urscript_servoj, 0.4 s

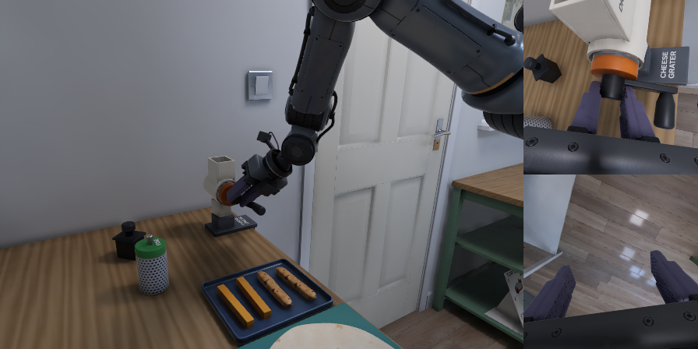R joints 134 16 -92 115 -67 41 -35, 315 38 321, -3 16 -99, 83 -55 -12, 94. L joints 5 123 -44 122 -34 -35 -57, 345 674 119, 38 62 -69, 35 -78 -51, 27. Torso joints 487. Base. Camera -434 717 420, 95 -12 -30, -13 -99 1
servoj([2.3399, 0.2746, -1.6095, 2.0079, -1.1618, 0.7185, -0.6107]) # right
rq_move(0) # right
servoj([0.0839, 2.1479, -0.7605, 2.1241, -0.5869, -0.6095, -0.9891]) # left
rq_move(182) # left
set_torso([0.487])
set_base([0.000, 0.000, 0.0000])

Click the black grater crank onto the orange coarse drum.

servoj([2.3456, 0.2735, -1.6165, 1.9943, -1.1662, 0.7221, -0.6271]) # right
servoj([0.0636, 2.1023, -0.7046, 2.0762, -0.5890, -0.6033, -1.0136]) # left
rq_move(254) # left
set_torso([0.486])
set_base([0.000, 0.000, -0.0001])
